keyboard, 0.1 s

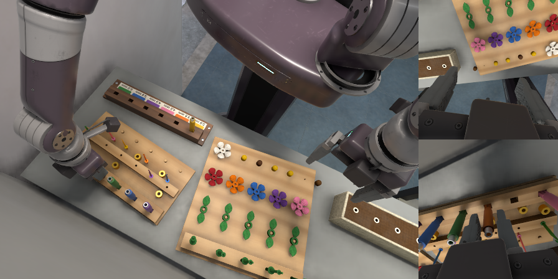R -217 579 173, 1 100 1, -79 0 61, 28. L 286 417 126, 1 100 0, -71 1 70, 94. Base. Camera 663, 9 91 41, 99 -10 0

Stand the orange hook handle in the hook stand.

R> x28
